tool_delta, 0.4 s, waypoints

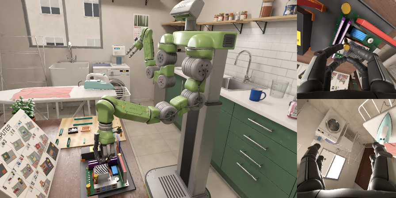R -125 143 1651, -45 62 65, -54 39 -75, 126, tips 18 -74 147, 18 74 147, -18 74 147, -18 -74 147. L -185 542 669, -7 99 -16, 72 -6 -69, 13, tips 18 14 147, 18 -15 147, -18 -6 144, -18 7 143. Base. Camera 1381, 1 34 94, 100 -4 0

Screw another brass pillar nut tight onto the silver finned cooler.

R500500500t500500500m500500500r500500500 L507486498518494606487t500489496i500515494m500506498r500495498 B500500500
